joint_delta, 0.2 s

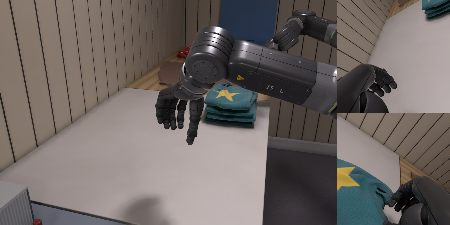R joints 119 71 -111 141 44 -85 96, 437 -288 123, 22 -5 -98, 90 -37 22, 25, tips 15 27 124, 21 67 125, 4 67 125, -12 68 122, -28 70 109. L joints 101 46 -76 54 114 -79 -58, 630 325 183, 8 -3 -100, -43 90 -6, 52, tips 15 -14 124, 21 -80 125, 4 -80 125, -13 -80 122, -28 -83 109. Torso joints 206. Base. Camera 597 944 479, 10 -92 -38, -99 -10 -1

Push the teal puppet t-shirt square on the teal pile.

R480498491501473506513501t500500500i500500500m500500500r500500500l500501500 L500500500500500500500501t500500500i500500500m500500500r500500500l500500500 B500500500
